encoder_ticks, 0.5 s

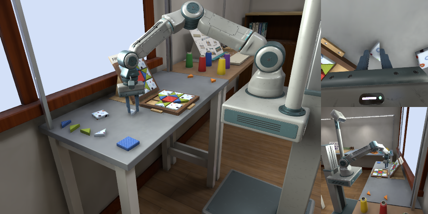R joints -10 60 51 83 -50 61 -71, 514 384 862, 0 0 -100, 60 80 0, 27. Torso joints 516. Base. Camera -170 1061 1300, 56 -72 -41, -80 -60 -4
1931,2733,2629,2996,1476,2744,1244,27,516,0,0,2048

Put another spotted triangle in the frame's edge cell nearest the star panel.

2018,2640,2635,3088,1530,2728,1372,0,516,0,0,2048
